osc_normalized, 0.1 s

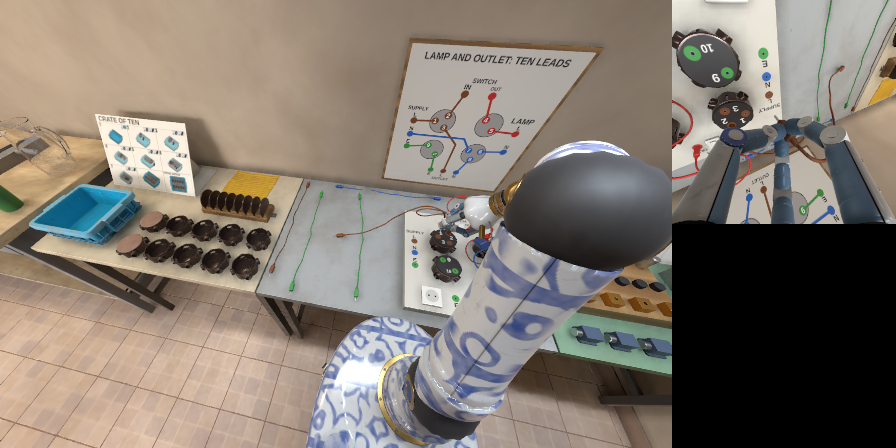R 472 -65 207, 25 42 -87, 50 71 49, 3, tips 0 -6 143, 11 3 145, -11 3 145. Base. Head 12 52. Camera 14 166 716, 61 12 -78, 20 -98 0

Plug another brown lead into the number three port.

[0.054, -0.128, -0.095, 0.043, -0.053, 0.036, 0.77, 0.000, 0.000, 0.006, -0.006, 0.000, 0.000, 0.000, 0.000, 0.000, 0.000, 0.000, 0.000, 0.000, 0.000]
